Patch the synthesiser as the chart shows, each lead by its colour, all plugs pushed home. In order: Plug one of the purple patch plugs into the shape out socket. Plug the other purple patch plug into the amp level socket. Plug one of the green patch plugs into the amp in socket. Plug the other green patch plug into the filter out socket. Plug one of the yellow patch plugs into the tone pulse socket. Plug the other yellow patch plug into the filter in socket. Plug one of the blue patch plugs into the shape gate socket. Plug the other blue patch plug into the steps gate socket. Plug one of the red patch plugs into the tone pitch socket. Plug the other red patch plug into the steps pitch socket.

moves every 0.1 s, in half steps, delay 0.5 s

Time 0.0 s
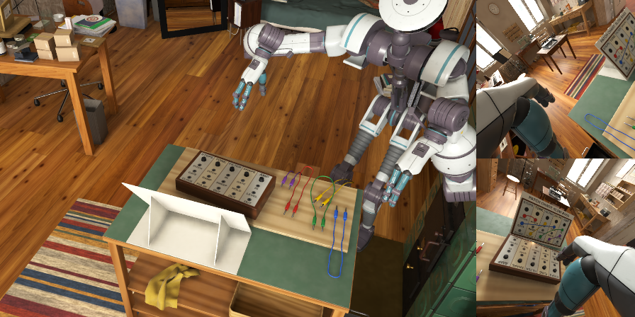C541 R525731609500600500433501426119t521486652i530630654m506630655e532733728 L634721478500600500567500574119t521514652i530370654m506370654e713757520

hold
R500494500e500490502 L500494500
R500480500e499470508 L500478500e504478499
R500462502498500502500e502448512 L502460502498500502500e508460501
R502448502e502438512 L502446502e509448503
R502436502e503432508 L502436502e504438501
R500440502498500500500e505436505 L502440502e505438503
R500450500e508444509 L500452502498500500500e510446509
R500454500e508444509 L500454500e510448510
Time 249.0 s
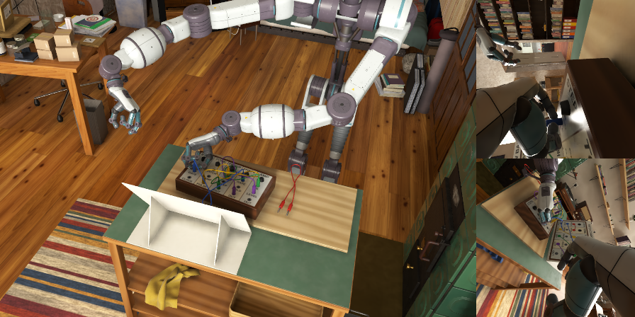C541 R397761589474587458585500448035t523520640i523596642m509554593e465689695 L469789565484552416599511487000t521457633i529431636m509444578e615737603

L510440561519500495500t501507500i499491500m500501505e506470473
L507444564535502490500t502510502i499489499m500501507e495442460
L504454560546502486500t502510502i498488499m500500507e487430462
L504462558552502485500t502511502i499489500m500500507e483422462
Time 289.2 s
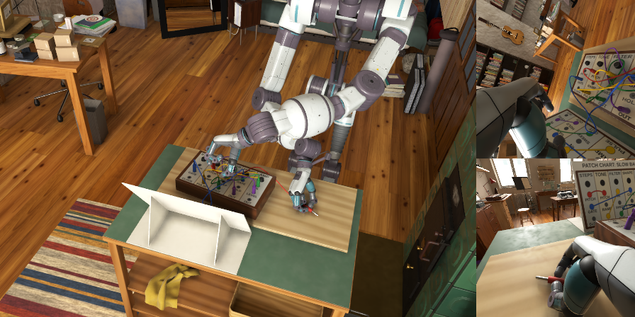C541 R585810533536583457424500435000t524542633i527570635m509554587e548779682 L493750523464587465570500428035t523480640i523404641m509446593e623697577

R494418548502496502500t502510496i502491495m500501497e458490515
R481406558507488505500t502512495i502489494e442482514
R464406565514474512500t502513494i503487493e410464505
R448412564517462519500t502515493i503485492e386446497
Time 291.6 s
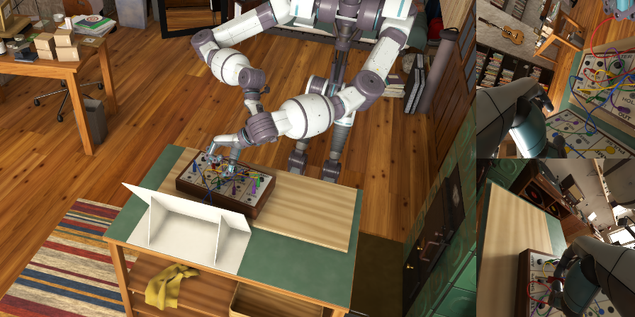C541 R523763579467592479554500416000t524544634i528570637m509556578e473722711 L493750523464587465570500428035t523480640i523404641m509446593e623697577

R446508503481468509500
R449510500483472509500
R451510498483474507500t503518490i504481487
R453512498483474507500t503517491i504482488e509528517
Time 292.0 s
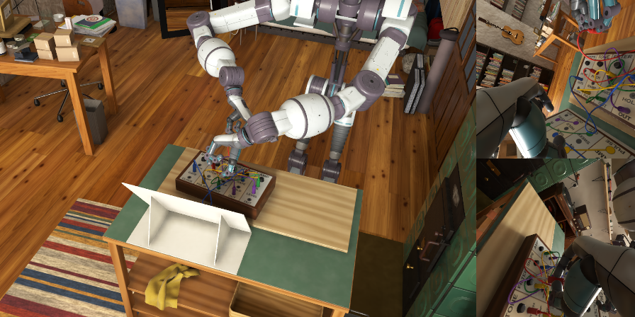C541 R507762582464581453580500440000t524544634i528570637m509556578e467707727 L493750523464587465570500428035t523480640i523404641m509446593e623697577

R446516493481472507500t503513494i503486491m500501498e520560511
R443522485481470505500t502510496i502488493e529586501
R438522480478470504500t502512494i502487491m500501500e536600486
R442534471482476503500t503514493i503485490m500500501e539600465
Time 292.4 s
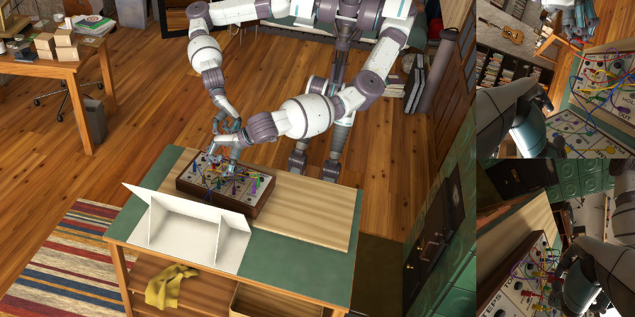C541 R496763583472570435592500460000t524544634i527570636m509556578e465701734 L493750523464587465570500428035t523480640i523404641m509446593e623697577

R447536460488484502500t503516491i504483489e534580448
R463530460494492503500t503518491i504482488m500499501e522548448
R480524467t503520489i504480486
R493514481
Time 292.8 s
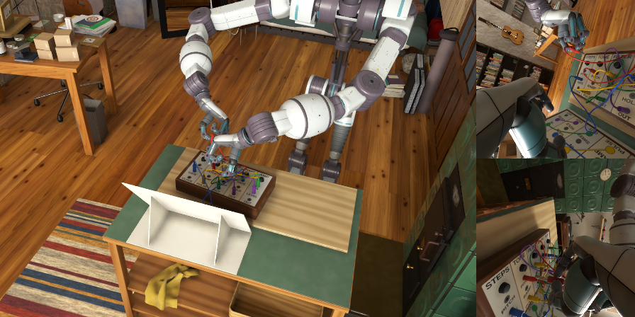C541 R485766581484560421598500480000t525543634i528570636m509556577e469711736 L493749523464587465570500428035t523480640i523404641m509446593e623697577

Rt503519490i504481487
Rt503517491i503482488
Rt502513494i502486491m500501499
Rt502509496i502490494
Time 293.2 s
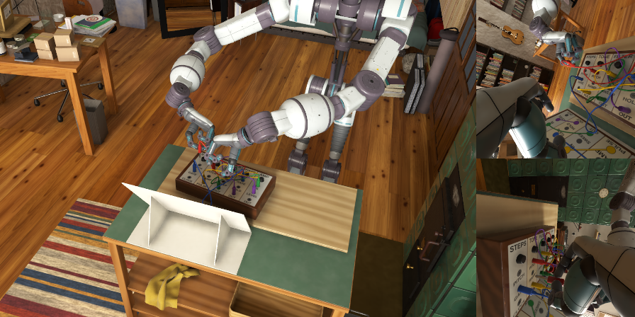C541 R474772574495552414600499493000t525543634i527570636m509556578e475728727 L493750523464587465570500428035t523480640i523404641m509446593e623697577

R502502500
R504512510495500495500
R505524519488500490500
R505532519490500491500t502510495i503489493m500499501
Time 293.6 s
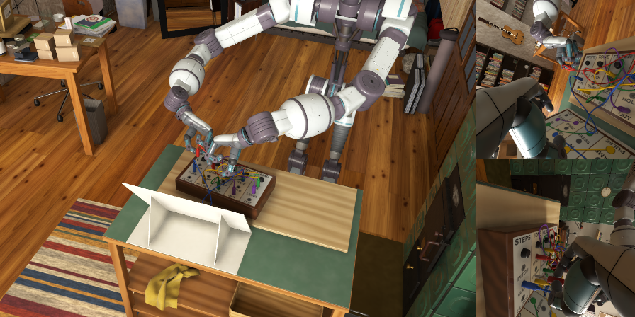C541 R473774572494552415600500493000t525543634i527570636m509556578e476729724 L493750523464587465570500428035t523480640i523404641m509446593e623697577

R504528510
R500516502498500498500t502509496i502489494
Rt501509496
hold
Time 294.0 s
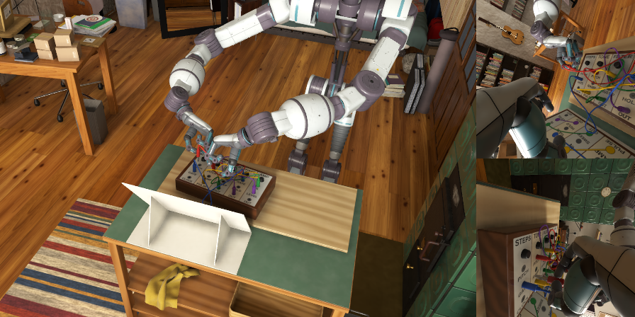C541 R474775572494551414600499493000t525543634i527570636m509557577e477730725 L493750523464587465570500428035t523480640i523404641m509446593e623697577

hold
R500500500
R500502500500500498500
R500502498497500496500
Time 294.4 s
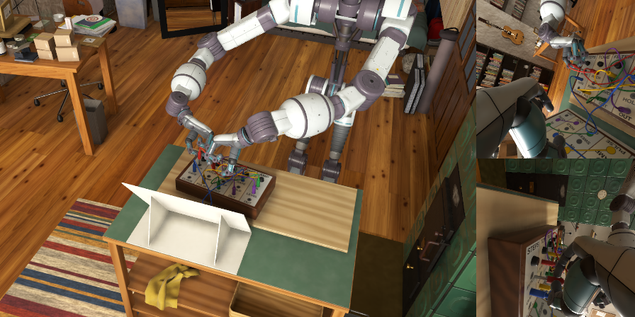C541 R475780575496547412600495493000t525543634i529570636m509556578e480735727 L493749523464587465570500428035t523480640i523404641m509446593e623697577

R500504498
R500504498
R500506500
R500506500
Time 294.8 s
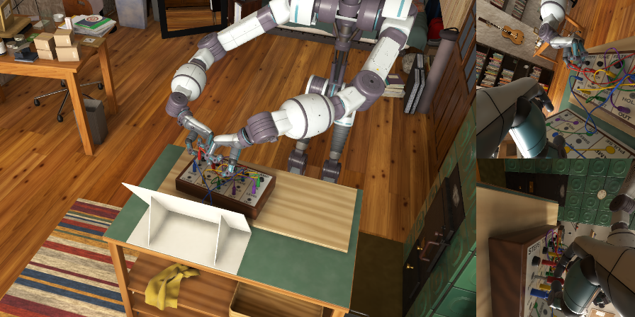C541 R475780575496547412600495493000t525543634i528570636m509556578e480736727 L493750523464587465570500428035t523480640i523404641m509446593e623697577

R500510500
R500510500
Re498496500
hold
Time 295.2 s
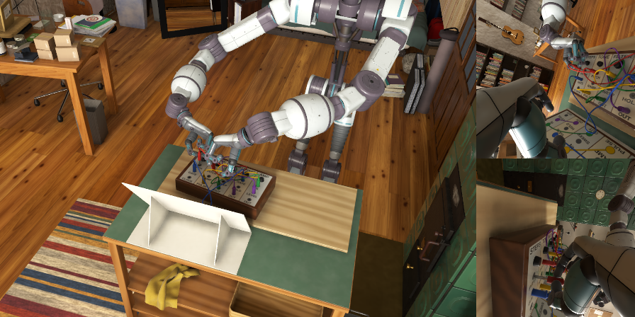C541 R474781574497546411600493493000t525543634i528570636m509556578e481737727 L493750523464587465570500428035t523480640i523404641m509446593e623697577

hold
hold
hold
R500500498t501510495i501490494
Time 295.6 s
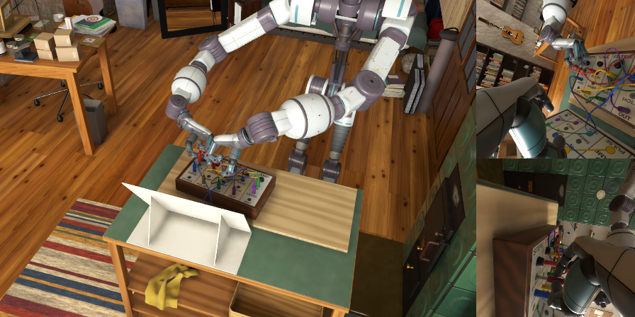C541 R475783574497546411600493493000t525543634i528570636m509556578e481738727 L493750523464587465570500428035t523480640i523404641m509446593e623697577

R500506500
R500512500
R500516500
R500518500t501511495
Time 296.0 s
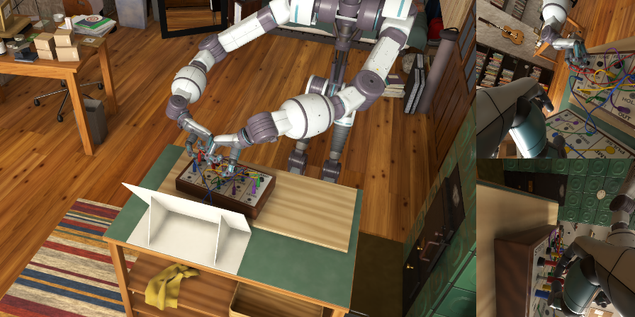C541 R475783574497546411600493493000t525543634i528569636m509556578e481737727 L493750523464587466570500428035t523480640i523404641m509446593e623697577

R500522500t502513494i502487493
R500522498t502515492i502486491
R500522498t503517491i503484490
R500526500t504519491i504482489
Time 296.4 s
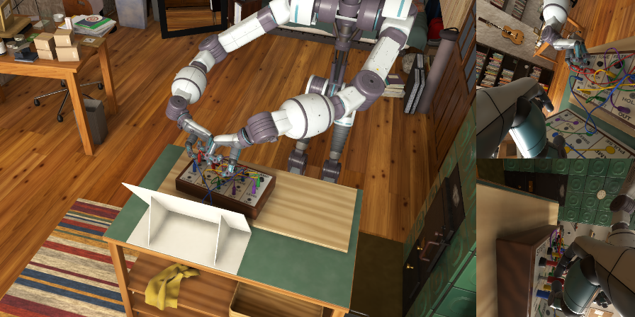C541 R474784574497546411600493493000t524543634i528570636m509556578e481738727 L493750523464587465570500428035t523480640i523404641m509446593e623697577

R500530498t505520489i505480487
R500532498
R500522498
hold
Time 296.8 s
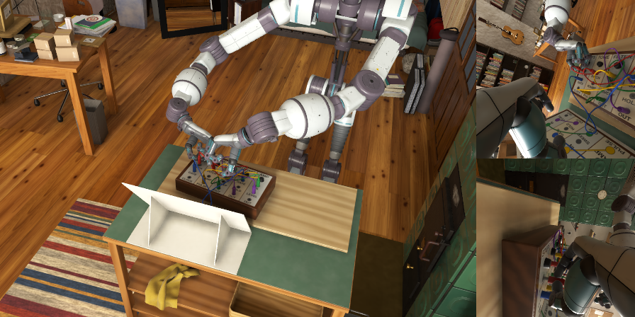C541 R474786574497545411600493493000t523543633i527570636m509556578e482739726 L493750523464587465570500428035t523480640i523404641m509446593e623697578

hold
hold
R502508498t504516492i503484490
R502502498t501506498i501493497
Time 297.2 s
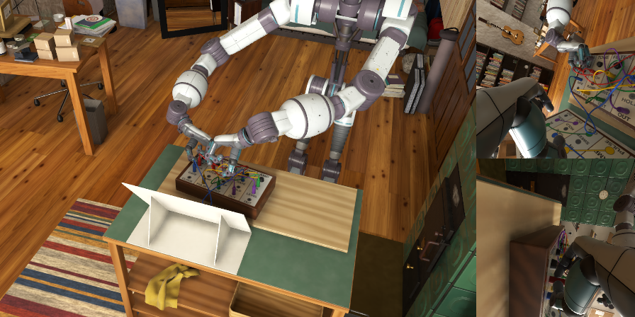C541 R474790574497546411600493493000t522544633i527570636m509556578e484741725 L493750523464587466570500428035t523480640i523404641m509446593e623698578

Rt499500500i499500500
R500500502t499499500i498501500
R500480514i499501500
R501460532502500500500t501499500i500501500
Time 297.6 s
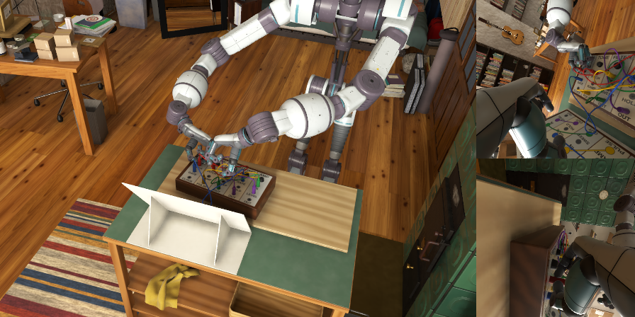C541 R474790574497545411600493493000t522544633i527570636m509556578e484741725 L493750523464587465570500428035t523480640i523404641m509446593e623698578

R501442553512500500500t500497500i499503500e462434553
R503436566527498502500t501494500i499508499m500499505
R505442566541498501500t502490502i499510499m500499507
R506458560553498501500t502489501i499511499m500500507
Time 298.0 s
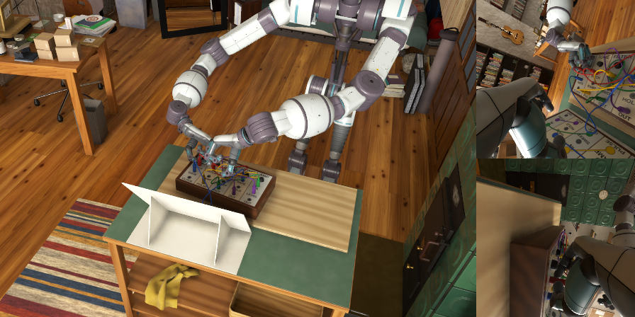C541 R474790575497546411600493493000t521543633i527571636m509556578e483741726 L493750523464587465570500428035t523480640i523404641m509446593e623698577

R505464554557496503500t502489501i499511500m500500508
R503464552557496503500t501489502i499510500m500500507
R502470548553498501500t498489508i498510505m500500505
R501476540543498501500i498508506
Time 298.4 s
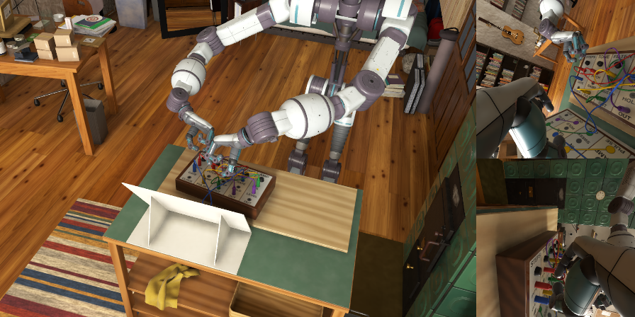C541 R475779585497554416600494492005t521540633i526575636m509555580e476728736 L493749523464587465570500428035t523480640i523404641m509446593e623697577

R500486522527498502500t497497504m500500501
Rt499501499
R500502500
Rt501501499
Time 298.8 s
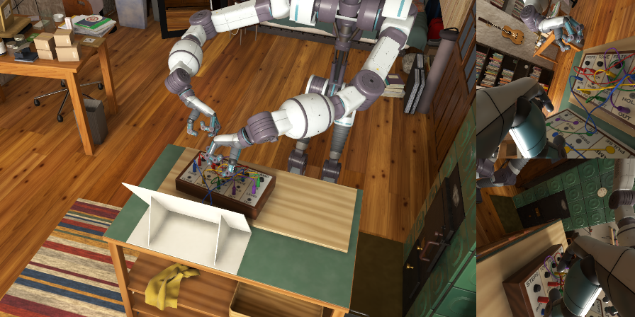C541 R476771598497581442600499492025t524526635i525589635m509554590e468710736 L493750523464587465570500428035t523480640i523404641m509446593e623697578

R500498502t502500499 L504498499
R500482514 L522490496
R501462530 L545480492
R504440548 L577466485
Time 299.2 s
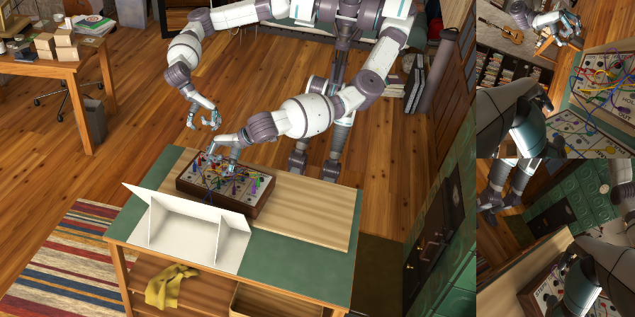C541 R477768604496591459600501493036t521519641i523597641m509555592e467707733 L493750523464587465570500428035t523480640i523404641m509446593e623697578

R508428558500500498500e490426559 L597458484
R505428556 L608454480e611492461
R502440548 L606454480e606488468
R500456535502500498500 L590458481e588488479
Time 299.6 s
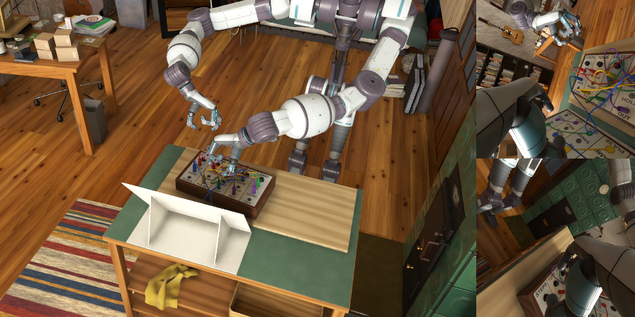C541 R477767605497591459600501493035t523520640i523597641m509555592e467706734 L494749523464587465570500428035t523480640i523404641m509446593e625697576

R500472522 L571470486
R498488511 L549480490
L533486492
R500500500 L517492495
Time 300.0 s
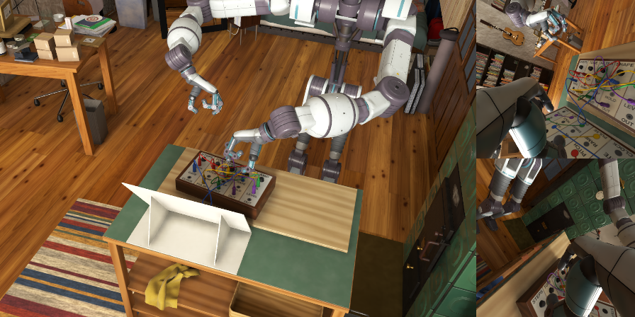C541 R478753616496591459600501493035t523520639i523597641m509555592e465692745 L513741519464587465570500428035t523480640i523404641m509446593e646697568

L506496499
R500500500
hold
hold
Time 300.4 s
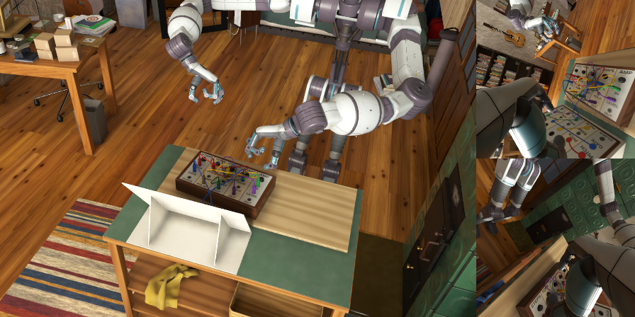C541 R478746621497591459600500493035t523520639i523597641m509555592e465684751 L529733516464586465570500428035t523480640i523404641m509446593e662696564

hold
hold
hold
hold
